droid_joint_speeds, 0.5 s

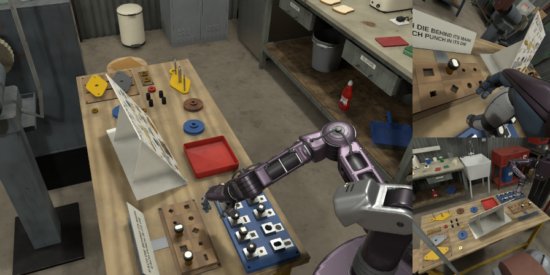R joints 100 28 -111 111 54 -58 78, 508 4 921, 1 0 -100, 94 35 1, 37, tips 13 14 104, 20 64 106, 6 64 105, -8 33 55, -18 33 50. Torso joints 626. Base. Camera -82 446 1843, 63 -43 -65, -57 -83 1

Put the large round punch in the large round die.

[-0.03, -0.55, 0.07, -0.11, 0.01, -0.12, 0.17, 0.53, 0.000, 0.000, 0.000, 0.000, 0.000, 0.000, 0.000, 0.000, 0.000, 0.000, 0.000, 0.000, 0.000, 0.000, 0.000, 0.003, 0.000, 0.000, 0.000]
